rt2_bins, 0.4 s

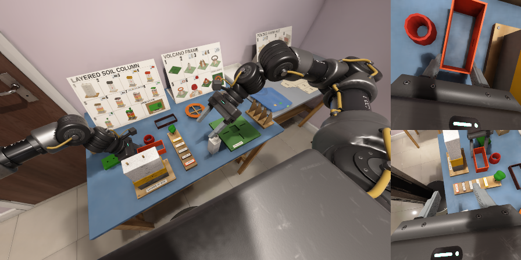R 377 -191 227, -5 71 -71, 100 8 1, 74. L 497 82 21, 1 -43 -90, -100 -3 0, 59. Base. Head -25 52. Camera 119 -31 594, 56 -26 -79, -42 -91 0

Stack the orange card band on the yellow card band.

0 128 128 128 128 128 128 84 128 128 140 128 128 128 126 128 128 128 128 128
